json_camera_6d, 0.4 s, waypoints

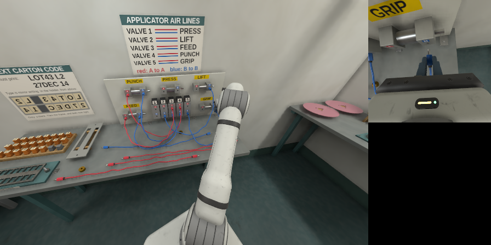R 252 -95 957, -21 43 88, 97 1 23, 14. Base. Head -29 37. Camera 601, 0 -80 -60
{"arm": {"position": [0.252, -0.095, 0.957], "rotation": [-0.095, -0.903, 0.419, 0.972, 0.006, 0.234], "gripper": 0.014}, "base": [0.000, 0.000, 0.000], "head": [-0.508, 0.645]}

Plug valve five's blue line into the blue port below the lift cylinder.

{"arm": {"position": [0.252, -0.097, 0.960], "rotation": [-0.103, -0.902, 0.419, 0.971, 0.001, 0.241], "gripper": 0.000}, "base": [0.000, 0.000, 0.000], "head": [-0.508, 0.645]}
